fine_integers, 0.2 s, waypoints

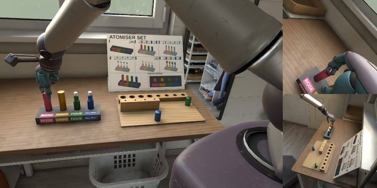R 678 319 124, 5 1 -100, 99 14 5, 32, tips 15 22 124, 23 70 125, 6 70 124, -10 40 66, -22 40 59. Camera -31 339 479, 76 -45 -47, -48 -87 7
67752,31858,12450,20404,23415,627,3227,1506,2238,12396,2331,6962,12459,627,6969,12400,-952,3995,6572,-2168,3952,5936

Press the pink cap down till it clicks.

67333,31609,10938,20480,23462,535,3416,1428,2251,12405,2347,7158,12546,646,7174,12516,-960,3989,6505,-2156,3953,5942
